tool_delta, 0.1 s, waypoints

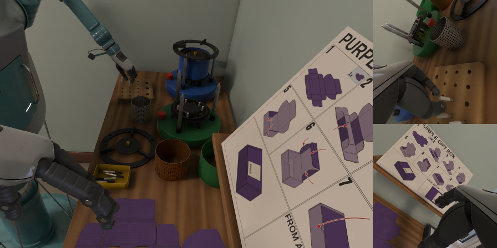R -113 265 161, 29 96 -3, 95 -29 -11, 96, tips 15 -12 123, 21 106 124, 4 106 125. L -202 634 1070, 14 96 26, -87 0 50, 8, tips 15 -31 124, 15 -63 125, 7 -44 74. Base. Camera 710, 6 63 77, 100 -10 0

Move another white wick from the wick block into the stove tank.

R500499500501500500500 L503500509500500500501t499501501i500500500m500500500 B500500500
